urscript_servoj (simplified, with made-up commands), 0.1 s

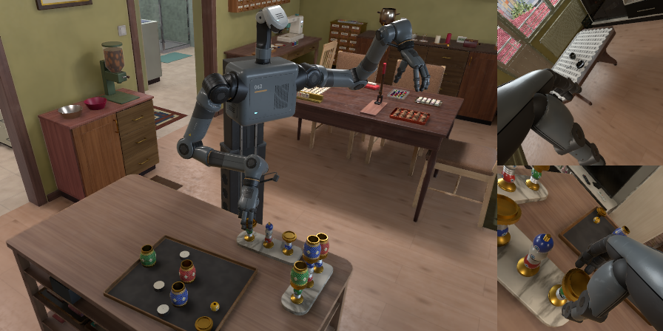R joints -17 25 -32 122 -24 -87 79, 400 -247 100, 0 0 -100, 70 -72 -1, 59, tips 17 9 124, 27 85 125, 6 85 125, -13 41 61. L joints 0 77 47 120 85 -103 20, 422 462 555, 0 0 -100, -100 0 0, 96, tips 17 13 122, 29 -106 123, 6 -107 125, -18 -107 121. Torso joints 785. Camera 1441 -857 1020, -76 43 -49, 49 87 2
right: servoj([-0.2993, 0.4317, -0.5531, 2.1244, -0.4241, -1.5176, 1.3837])
right: rq_move(98)
right: set_thumb([0.017, 0.009, 0.124])
right: set_index([0.027, 0.085, 0.125])
right: set_middle([0.006, 0.085, 0.125])
right: set_ring([-0.013, 0.041, 0.061])
left: servoj([-0.0045, 1.3355, 0.8252, 2.0967, 1.4890, -1.8029, 0.3567])
left: rq_move(0)
left: set_thumb([0.017, 0.013, 0.122])
left: set_index([0.029, -0.106, 0.123])
left: set_middle([0.006, -0.107, 0.125])
left: set_ring([-0.018, -0.107, 0.121])
set_torso([0.785])

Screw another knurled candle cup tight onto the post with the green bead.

right: servoj([-0.3620, 0.6485, -0.5391, 2.2101, -0.2523, -1.2357, 1.1624])
right: set_index([0.027, 0.086, 0.125])
right: set_ring([-0.013, 0.040, 0.066])
left: servoj([-0.0058, 1.3341, 0.8243, 2.0986, 1.4869, -1.8016, 0.3567])
set_torso([0.786])
